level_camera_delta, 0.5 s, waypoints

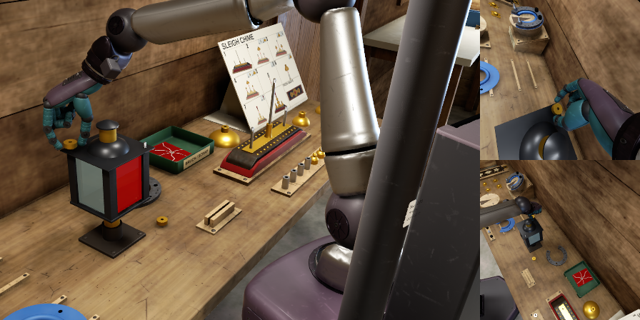R -288 431 856, 0 100 0, -98 0 -18, 15, tips 9 25 125, 23 66 125, 7 45 70, -10 42 61, -21 40 56. Camera 665, 4 46 89, 100 -8 0

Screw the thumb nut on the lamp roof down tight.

R500500500500500500485t500517498i501483497m500500499r500500500l500500500
